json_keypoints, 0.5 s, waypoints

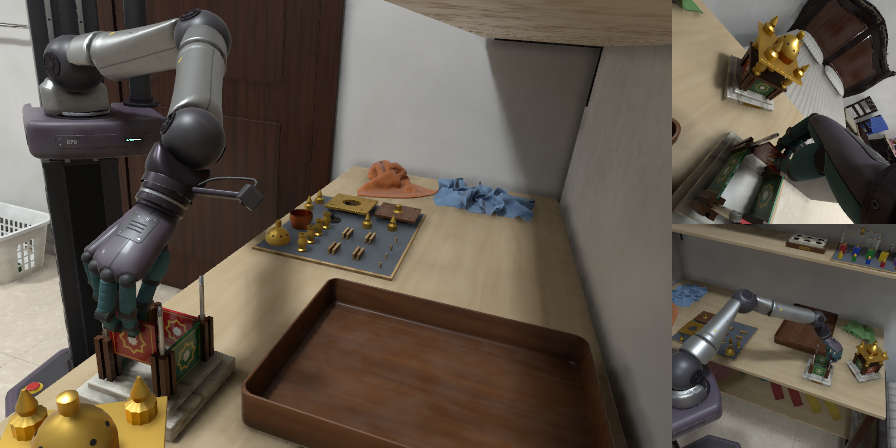R 726 -33 132, -11 -12 -99, 66 -75 2, 0, tips 15 39 124, 24 54 125, 6 53 125, -10 43 56, -22 42 51. Camera 1263 -113 472, -77 52 -37, 53 84 8
{"arm": {"points": [739.8, -18.3, 250.3, 719.7, -25.6, 131.8, 732.9, -40.7, 132.2], "thumb": [15.2, 38.9, 124.3], "index": [24.0, 54.3, 125.3], "middle": [5.5, 53.4, 125.4], "ring": [-10.5, 42.8, 56.0], "little": [-22.2, 42.2, 50.8]}}

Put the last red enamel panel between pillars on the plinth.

{"arm": {"points": [740.1, -17.6, 211.3, 720.1, -25.1, 92.8, 733.4, -40.1, 93.2], "thumb": [16.2, 47.0, 121.1], "index": [22.3, 50.0, 124.1], "middle": [6.0, 49.2, 123.1], "ring": [-10.7, 43.1, 55.9], "little": [-21.8, 42.2, 50.7]}}
